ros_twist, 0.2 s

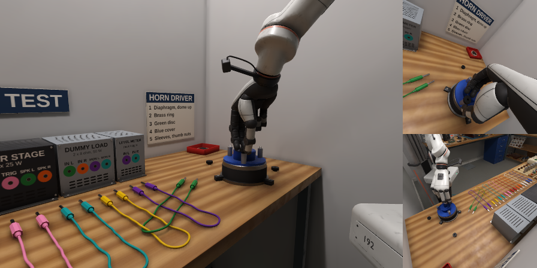R 324 -376 915, -1 0 -100, 21 -98 -1, 31, tips 21 40 177, 34 93 178, 9 92 177, -14 57 94, -30 55 84. Base. Camera 422 260 1038, 4 -99 -14, -100 -4 0

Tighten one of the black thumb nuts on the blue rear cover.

twist: {linear: {x: 0.000, y: 0.000, z: 0.000}, angular: {x: 0.00, y: 0.00, z: 0.00}}
gripper: {position: 0.031}
thumb: {thumb_x: 0.000, thumb_y: 0.007, thumb_z: 0.000}
index: {index_x: 0.000, index_y: -0.005, index_z: 0.003}
middle: {middle_x: 0.003, middle_y: -0.003, middle_z: 0.005}
ring: {ring_x: 0.000, ring_y: 0.000, ring_z: 0.000}
little: {little_x: 0.000, little_y: 0.000, little_z: 0.000}
cmd_vel: {linear: {x: 0.000, y: 0.000}, angular: {z: 0.00}}
